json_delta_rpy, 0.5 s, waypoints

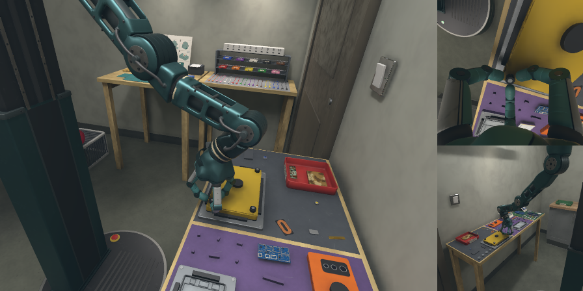R 475 -93 871, 0 0 -100, 99 -15 0, 24, tips 0 -20 136, 17 10 136, -17 10 136. Base. Camera 559 -566 1305, -14 87 -48, 98 20 6

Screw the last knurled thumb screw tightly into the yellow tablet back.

{"arm": {"position": {"x": -0.8, "y": 0.6, "z": -1.1}, "rotation": {"roll": -0.1, "pitch": 0.1, "yaw": 61.8}, "thumb": {"thumb_x": 0.0, "thumb_y": 0.3, "thumb_z": -0.8}, "index": {"index_x": 0.0, "index_y": 0.3, "index_z": -0.1}, "middle": {"middle_x": 0.6, "middle_y": -0.1, "middle_z": -0.2}}, "base": {"forward": 0.4, "left": 0.0, "turn_left": 0.0}}
